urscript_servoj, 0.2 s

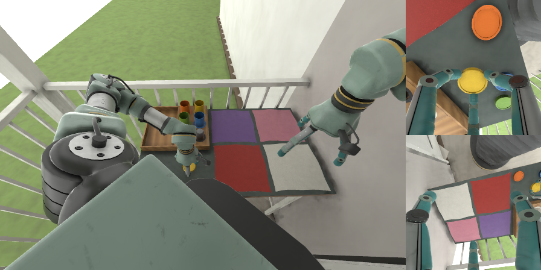R joints 97 16 -85 100 -122 118 136, 452 -13 341, 0 0 -100, 0 100 0, 142, tips 0 -82 147, 71 41 147, -71 41 147. L joints 55 67 -98 134 -155 86 -88, 270 300 61, 0 0 -100, -74 -68 0, 50, tips 0 31 146, 29 -17 146, -31 -17 147. Torso joints 454. Base. Head 41 53. Camera 79 50 703, 45 40 -80, 66 -75 0
servoj([1.6940, 0.2721, -1.4829, 1.7430, -2.1217, 2.0529, 2.3664]) # right
rq_move(0) # right
set_thumb([0.000, -0.082, 0.147]) # right
set_index([0.071, 0.041, 0.147]) # right
set_middle([-0.071, 0.041, 0.147]) # right
servoj([0.9617, 1.1759, -1.7153, 2.3442, -2.6982, 1.4974, -1.5352]) # left
rq_move(165) # left
set_thumb([0.000, 0.031, 0.146]) # left
set_index([0.029, -0.017, 0.146]) # left
set_middle([-0.031, -0.017, 0.147]) # left
set_torso([0.454])
set_base([0.000, 0.000, 0.0000])
set_head([0.7191, 0.9214])

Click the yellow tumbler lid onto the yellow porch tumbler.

servoj([1.0507, 1.2181, -1.6756, 2.3150, -2.5684, 1.5148, -1.6492]) # left
rq_move(192) # left
set_thumb([0.000, 0.020, 0.142]) # left
set_index([0.016, -0.009, 0.141]) # left
set_middle([-0.017, -0.008, 0.142]) # left
set_base([0.000, 0.000, -0.0003])
set_head([0.7172, 0.9200])
